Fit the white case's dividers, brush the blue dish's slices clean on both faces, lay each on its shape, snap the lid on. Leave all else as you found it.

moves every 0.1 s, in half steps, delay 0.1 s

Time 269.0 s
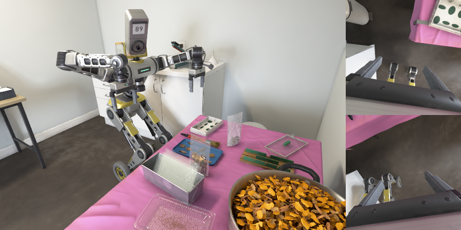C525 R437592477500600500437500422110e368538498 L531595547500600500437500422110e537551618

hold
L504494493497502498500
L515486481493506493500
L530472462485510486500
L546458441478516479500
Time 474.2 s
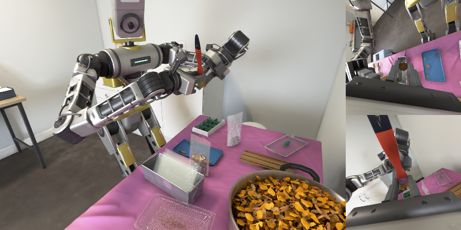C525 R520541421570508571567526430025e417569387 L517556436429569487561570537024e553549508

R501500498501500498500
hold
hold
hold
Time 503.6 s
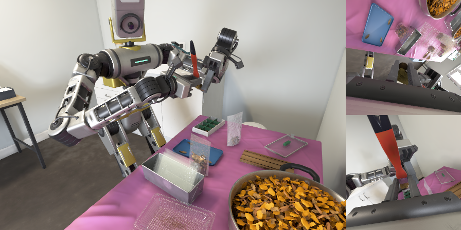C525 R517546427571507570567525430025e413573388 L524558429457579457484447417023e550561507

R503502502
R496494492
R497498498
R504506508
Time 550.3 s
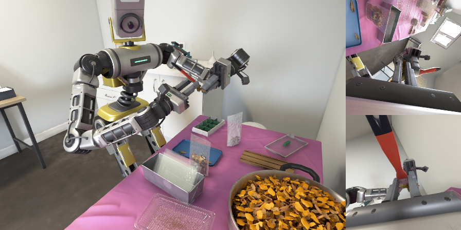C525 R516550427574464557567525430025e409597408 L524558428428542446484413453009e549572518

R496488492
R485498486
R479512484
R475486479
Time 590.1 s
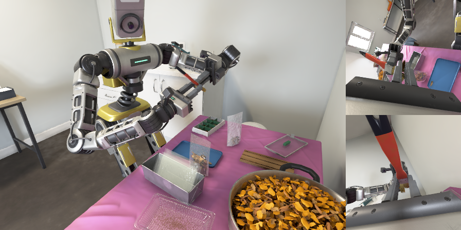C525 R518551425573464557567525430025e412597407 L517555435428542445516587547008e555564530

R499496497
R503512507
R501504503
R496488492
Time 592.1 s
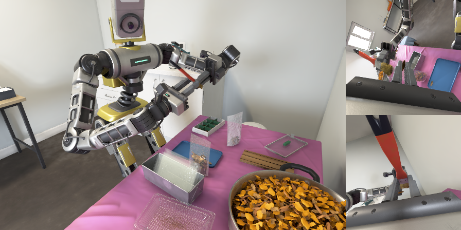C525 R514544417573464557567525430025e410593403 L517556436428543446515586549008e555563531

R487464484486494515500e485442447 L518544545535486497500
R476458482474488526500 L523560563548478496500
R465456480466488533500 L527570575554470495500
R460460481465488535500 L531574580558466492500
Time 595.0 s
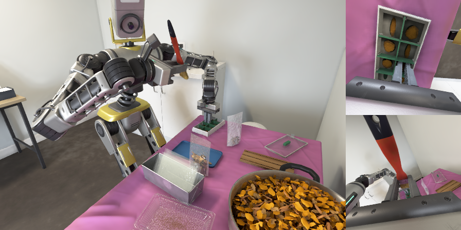C525 R504531410571507570567525430025e405565385 L541629495500600500424500565008e551560565

hold
L500500500500500500507
hold
hold
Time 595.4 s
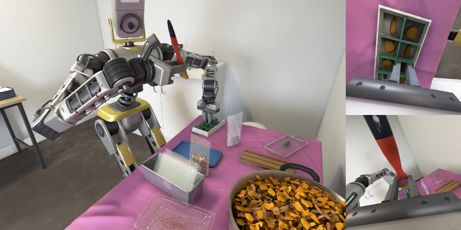C525 R504531410571507570567525430025e405565385 L541629495500600500424500565015e551560565

hold
hold
hold
L500484500
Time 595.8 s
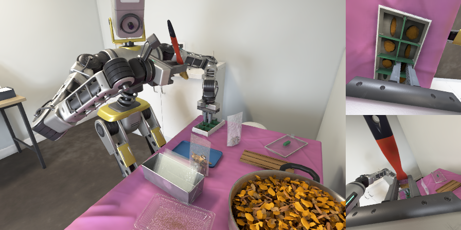C525 R504531410571507570567525430025e405565385 L541629495500600500424500565015e551560565

L499466497500502500500
L501450484500512500500
L498444467497526501500
L492452435496540502500
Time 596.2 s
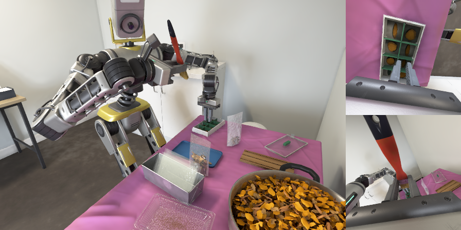C525 R504531410571507570567525430025e405565385 L541619491500600499431501572015e553558563

L490464410496550502540
L489476397496554499540
L488482394496554499540e513504396
L489488392496554499523
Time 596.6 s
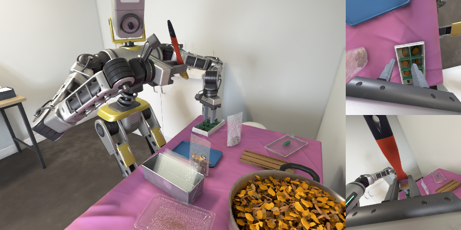C525 R504531410571507570567525430025e405565385 L538613470498600496464503593055e556560542

L489494392496554499500
L488498394496554499500
L488502394497556498500
L488508394495556497500
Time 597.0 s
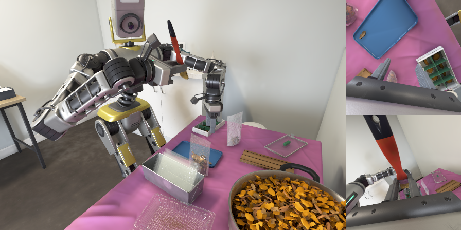C525 R504531410571507570567525430025e405565385 L536612446497600496506505600068e554560519

L490514395495554497500
L491524401497554498500
L493534412497550498500
L497536443497536498500
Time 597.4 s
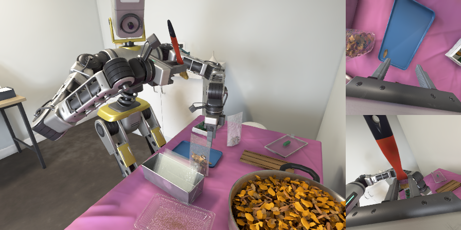C525 R504531410571507570567525430025e405565385 L533617424496600495545506589068e545560499

L499534476497520498500
L502522494498508499500
L501510498
L500502500
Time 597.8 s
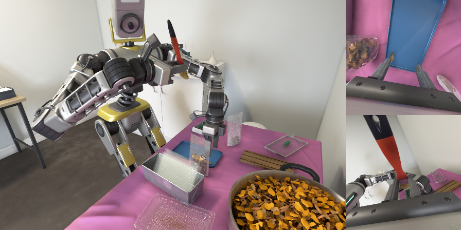C525 R504531410571507570567525430025e405565385 L533621421496600495553507584068e543562496

hold
hold
hold
L500512500
L500522500
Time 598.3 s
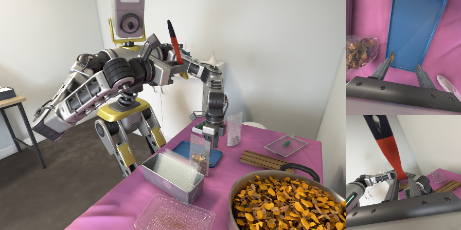C525 R504531410571507570567525430025e405565385 L533621421496600494553507584068e543562496

L501524498
L501522498
L500520500
L499518502
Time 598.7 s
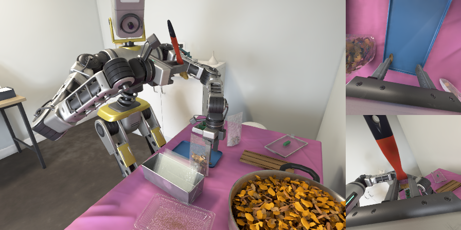C525 R504531410571507570567525430025e405565385 L533627421496600494553507584068e541564496

L500510500
hold
hold
hold
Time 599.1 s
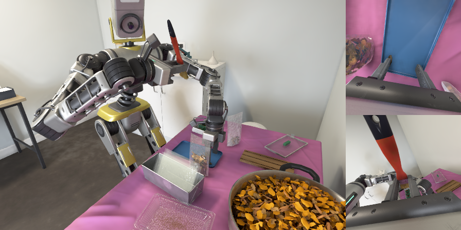C525 R504531410571507570567525430025e405565385 L533628421496600494553507584068e541565496

hold
L502504501
hold
hold
L502506501
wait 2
L503506502
L506506506
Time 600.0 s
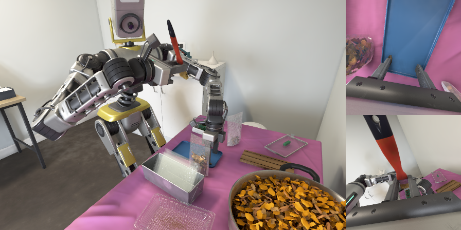C525 R504531410571507570567525430025e405565385 L533628421497600495553506584068e541565495

L508506513499500502494
L507506514
L508506513500500500488
L508506513500500500500
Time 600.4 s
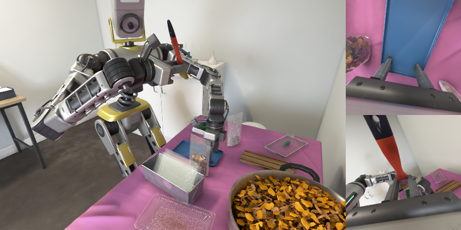C525 R504531410571507570567525430025e405565385 L535628423496600494553507584055e543565498

L509506515500500500494
L507506514
L507504514e510494511
L504492508
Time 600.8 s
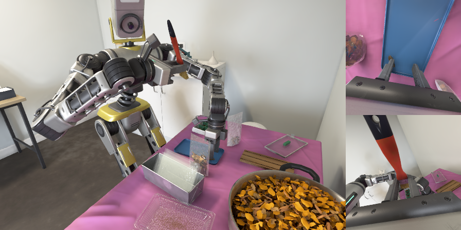C525 R504531410571507570567525430025e405565385 L537628426497600494553507584049e545565501

L502478504
L500468500
L501468498
L500480500
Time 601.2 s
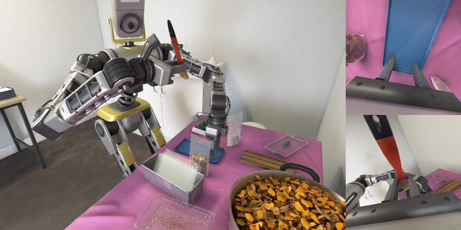C525 R504531410571507570567525430025e405565385 L537624427497600494553507584049e546562501

hold
hold
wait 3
L498500499
hold
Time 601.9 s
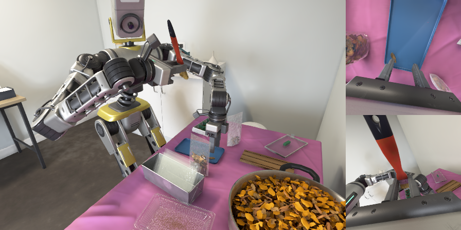C525 R504531410571507570567525430025e405565385 L537622427496600494553507584049e546562502

hold
hold
L496496492502488501472
L490492486504476501500
L482490476507458497500
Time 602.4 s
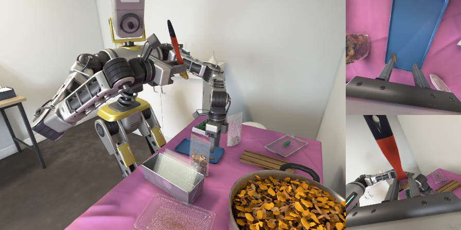C525 R504531410571507570567525430025e405565385 L536621426496600495548506588025e545561499

L479494470508446496500
L484504477507460497500
L490512489504478498500
L497510498
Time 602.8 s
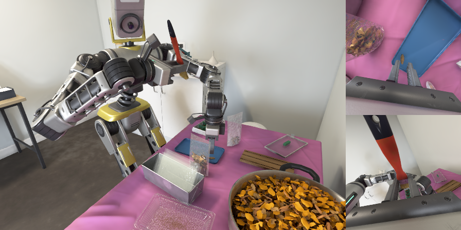C525 R504531410571507570567525430025e405565385 L533621421499600499519501598021e540562492

L500504500500498500500
hold
hold
L500508500500490500497
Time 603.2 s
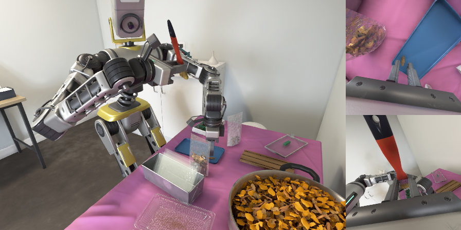C525 R504531410571507570567525430025e405565385 L532622420500600500516500599021e540562492

L498516499500480500497
L497522501500480500500
L497526501500488500500
L500526500500494500500
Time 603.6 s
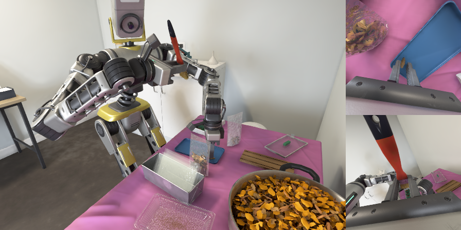C525 R504531410571507570567525430025e405565385 L532627421500600500504500600018e539564492

L500522500
L500514500
hold
hold
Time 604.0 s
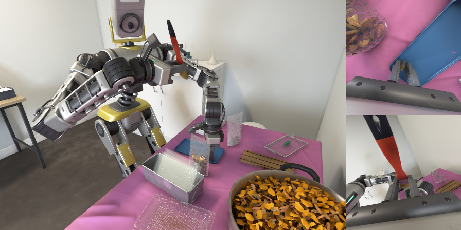C525 R504531410571507570567525430025e405565385 L532629420500600500503500600018e538565492

L500504500
L500502500
hold
hold
L500502500500500500491
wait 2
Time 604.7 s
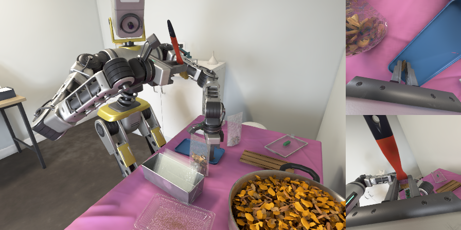C525 R504531410571507570567525430025e405565385 L532629420500600500502500600010e538565492

hold
hold
hold
L500486500
L499466502499502502500
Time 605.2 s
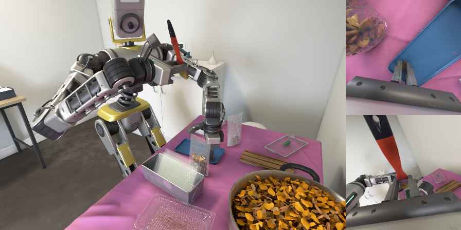C525 R504531410571507570567525430025e405565385 L532628420500600500503500600009e538565492

L499446502497506505500
L495432504495512511500e523470513
L487414508491520518500e531468525
L481400514485528523500e535472535
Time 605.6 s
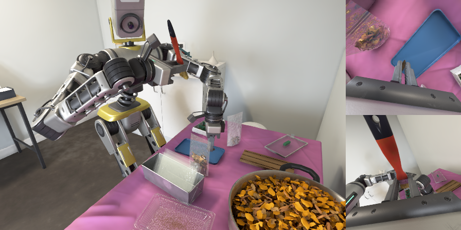C525 R504531410571507570567525430025e405565385 L531613421492600496511505599009e543559495

L477396521481530526500e535478542
R502500501 L476396522480530527500e530478539
R509504504 L475396524478532526500
R521508509 L475396527476530525500
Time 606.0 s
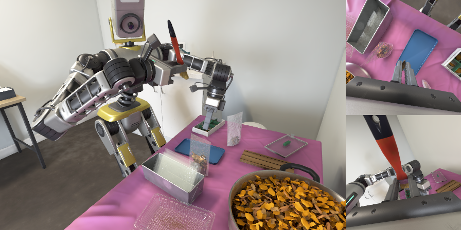C525 R505531410571507570567525430025e406565385 L525590426470594485532525592009e550554504

R538516518 L474398528476528525500
R555524526 L474398528475528524500
R556530532e540510505 L474398526473526523500
R548532536e530510505 L475406524472524520500
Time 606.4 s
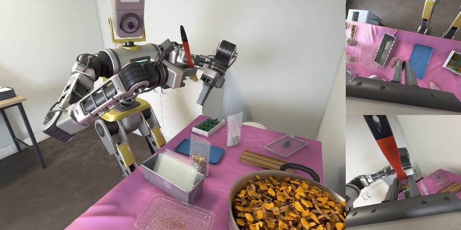C525 R515536416570507571567525430025e414568386 L520567432450583475543549576009e553552511

R532526528 L482430520478518515500
R516518520 L488456514487512508500
R506510509 L494478506495506504500
hold
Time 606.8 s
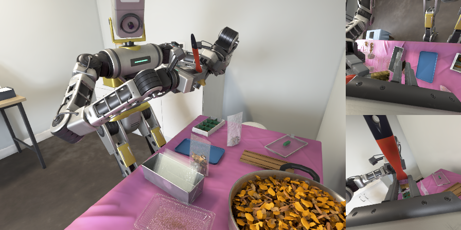C525 R520540421571507570567525430025e417570387 L517556436442576471546560565009e554552513

R500500500
hold
R501502503
R512512518
R523524534
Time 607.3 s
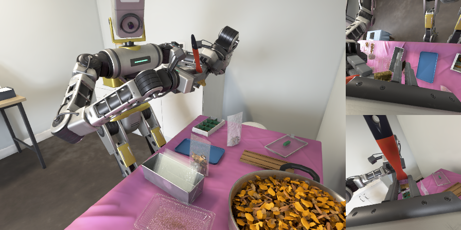C525 R520541421571507570567525430025e418570387 L517556435442576471546560566009e554552512

R512526532
R495522518
R486522503
R488520497
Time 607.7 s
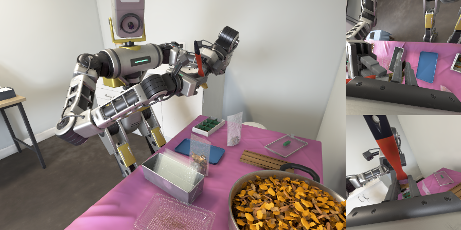C525 R521546427571507570567525430025e417573389 L517556435442576472546560566009e554552512

R491518499
R497512501
R496500495
R494490491
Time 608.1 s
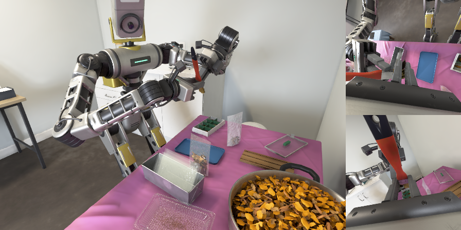C525 R520549427571507570567525430025e415575389 L517556435442576471546560566009e554552512

R499498497
R504510508
R501504503
R496490492
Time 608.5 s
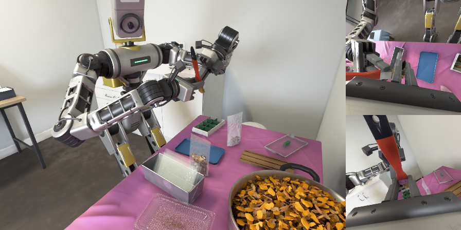C525 R520550426571507570567525430025e415575389 L517556435442576472546560566009e554552512

R499496497
R504510508
R501504503
R496490492
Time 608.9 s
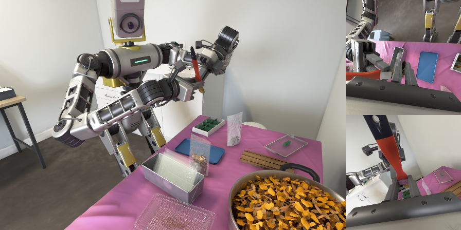C525 R520550426571507570567525430025e415575389 L517556435442576472546560566009e554552512

R499496497
R504510508
R501504503
R496490492e494488494
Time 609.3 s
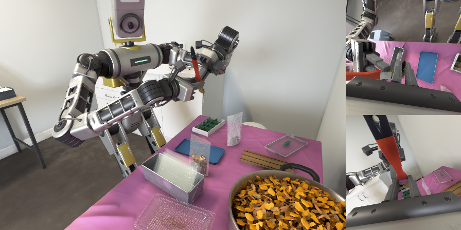C525 R520550426571507570567525430025e415575389 L517556435442576472546560566009e554552512

R499496497
R504510508
R501502503
R496490492
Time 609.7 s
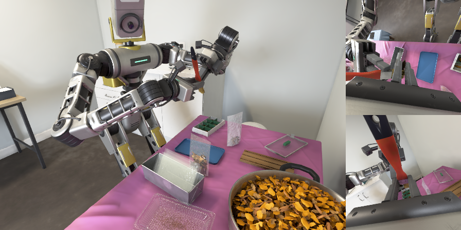C525 R520550426571507570567525430025e415574389 L517556435442576471546560566009e554552512

R499498497
R504510508
R501502503
R496490492
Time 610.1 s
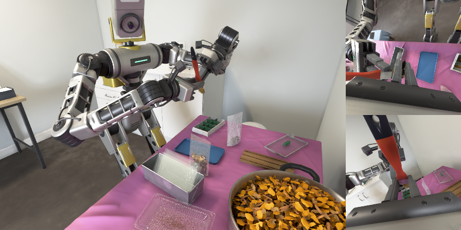C525 R520550427571507570567525430025e415574389 L517556435442576472546560566009e554552512

R498496496
R504510508
R502504504
R496490492
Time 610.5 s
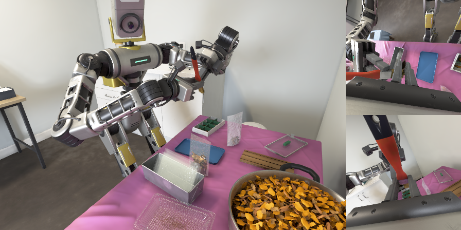C525 R520550427571507571567525430025e415575389 L517556435442576472546560566009e554552512

R498496496
R504510508
R502504504
R496490492
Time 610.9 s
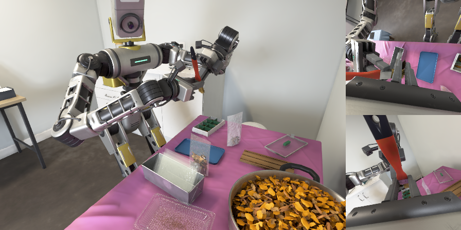C525 R520550426571507570567525430025e415575389 L517556435442576471546560566009e554552512

R498496496
R504510508
R502504504
R496492492
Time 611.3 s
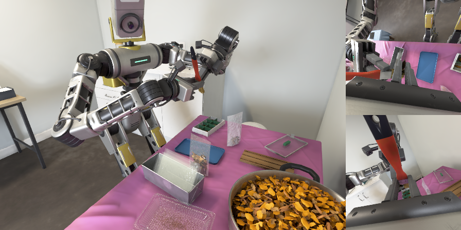C525 R520550427571507570567525430025e415575389 L517556435442576472546560566009e554552512

R498496496
R504508508
R502502504
R496492492
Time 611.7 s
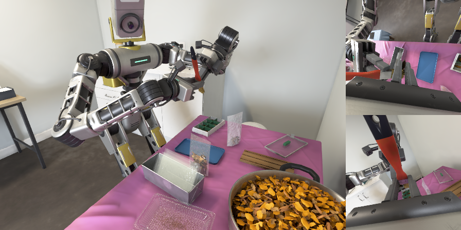C525 R520550427571507570567525430025e415575389 L517556435442576472546560566009e554552512

R498498496
R504510508
R501502503
R496490492
